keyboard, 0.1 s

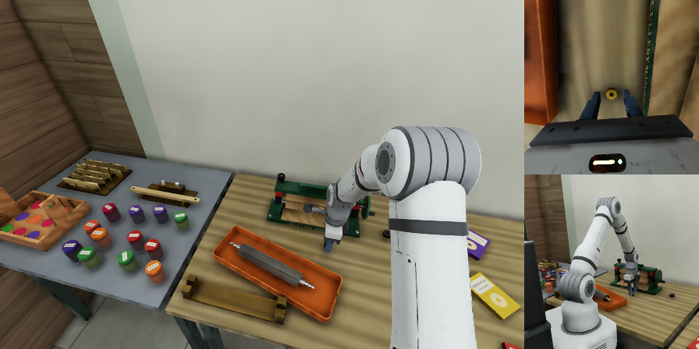R 226 703 490, 0 100 -1, 23 1 97, 41. Camera 728, 0 63 77, 100 0 0

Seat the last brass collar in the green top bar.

> f2
